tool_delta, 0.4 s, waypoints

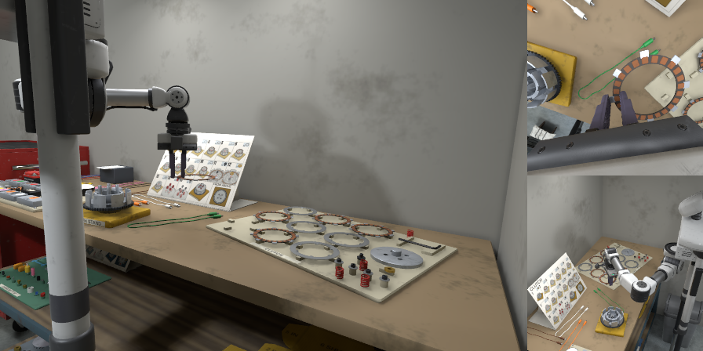R -252 150 987, 0 100 0, 99 0 16, 18. Base. Camera 299, 1 14 99, 100 -4 0

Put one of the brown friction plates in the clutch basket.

R534355500500500484491 B500500500
